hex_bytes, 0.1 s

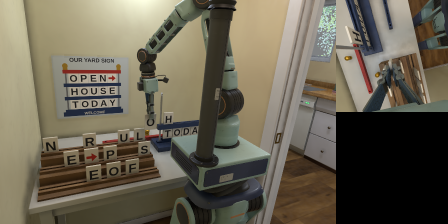R -65 331 994, 9 100 4, 40 0 -92, 7. Base. Camera 572, 2 30 95, 100 -6 0

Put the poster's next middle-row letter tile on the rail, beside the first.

93F79483C800800800FFA800800800
